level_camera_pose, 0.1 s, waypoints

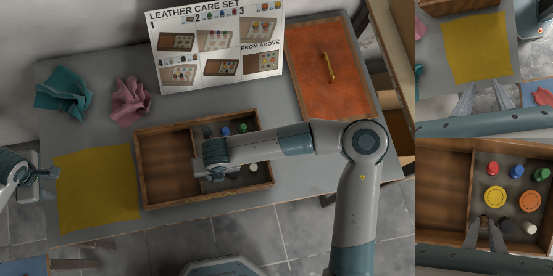R 33 1213 257, 0 100 0, 99 0 16, 23. L -438 1136 205, 0 100 0, 16 0 -99, 45. Base. Camera 1264, 1 95 30, 100 -1 0
R508803314500600500599500516023 L391784301500600500516500401045 B500500500

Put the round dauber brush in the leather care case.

R508804314500600500599500517017 L391784301500600500517500401045
